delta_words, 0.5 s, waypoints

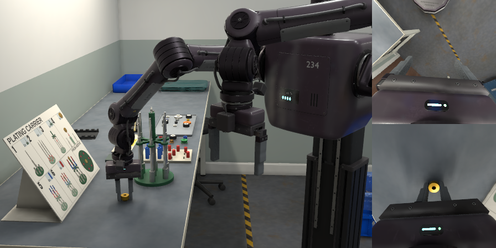R -211 642 1351, 0 100 0, -99 0 -13, 26. L 102 344 888, 0 100 0, 70 0 -72, 110. Base. Camera 659, 0 28 96, 100 1 0

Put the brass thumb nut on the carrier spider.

R right 23 up 174 away 58 ccw 13 close 25 L right 0 tipaway 0
